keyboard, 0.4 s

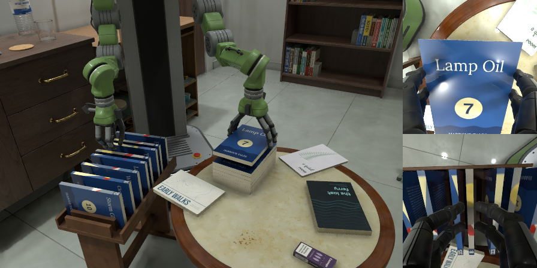R -326 574 979, 0 100 0, 30 0 95, 15, tips 18 -15 147, 18 16 147, -18 15 147, -18 -16 146. L 152 564 980, 0 100 0, 84 0 -54, 126, tips 19 74 146, 18 -75 145, -18 -75 145, -18 74 146. Base. Camera 1150, -2 49 87, 100 4 0

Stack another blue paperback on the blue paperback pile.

R> d6 f29 L> f20 s1 x8
